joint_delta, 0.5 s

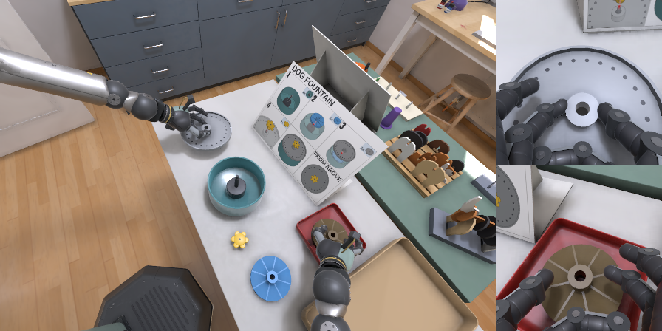R joints 14 26 -22 86 -19 -35 124, 688 -218 850, 75 19 -63, 27 -96 3, 53, tips 0 -37 145, 23 50 147, 0 34 147, -23 -22 98. L joints 39 66 -75 92 -8 -13 165, 620 362 854, 70 -23 -67, -31 -95 0, 28, tips 0 27 145, 23 -49 147, 0 -19 150, -23 22 97. Torso joints 825. Camera 338 -128 1522, 39 33 -86, 75 -65 9

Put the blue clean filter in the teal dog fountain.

R414587532635368548548501t500500500i500500500m500500500r500500500 L500500500499501500500486t500491498i500500500m500513496r500500500
